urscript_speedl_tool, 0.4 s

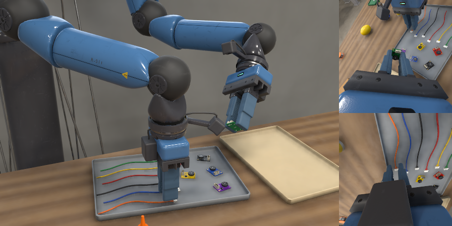R -1 422 582, 0 100 0, -30 0 96, 17. L 140 331 683, -30 61 -73, -57 50 65, 21. Base. Camera 455, 0 41 91, 100 -1 0

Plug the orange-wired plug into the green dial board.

speedl(in_tool([0.003, -0.001, 0.032, 0.00, 0.00, 0.02]), a=5) # right
rq_move(208) # right
speedl(in_tool([0.000, 0.000, 0.000, 0.00, 0.00, 0.00]), a=5) # left
rq_move(255) # left
set_base([0.000, 0.000, 0.000])
